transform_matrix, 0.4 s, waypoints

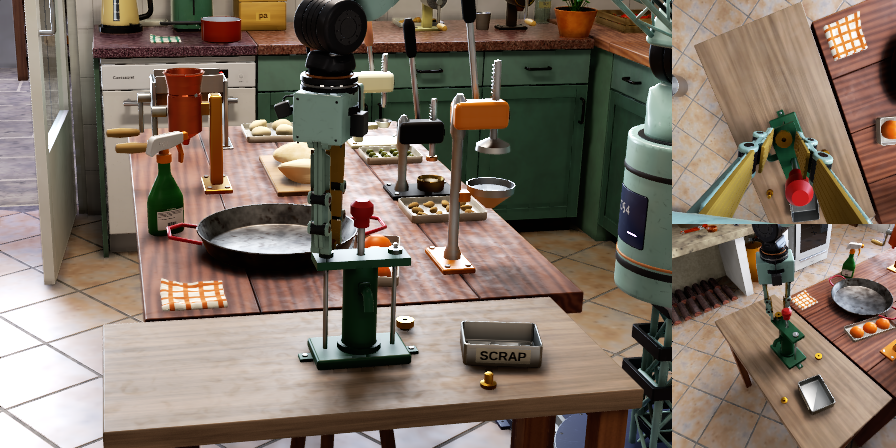R 878 435 981, 0 0 -100, -47 -88 0, 42. Camera 1190 2127 1562, -18 -93 -31, -98 18 1
matrix: 0.880 -0.475 0.004 0.878 -0.475 -0.880 -0.003 0.435 0.005 0.001 -1.000 0.981; gripper: 0.042

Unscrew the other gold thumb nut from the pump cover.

matrix: 0.791 -0.611 0.001 0.879 -0.611 -0.791 0.005 0.435 -0.002 -0.004 -1.000 0.980; gripper: 0.012
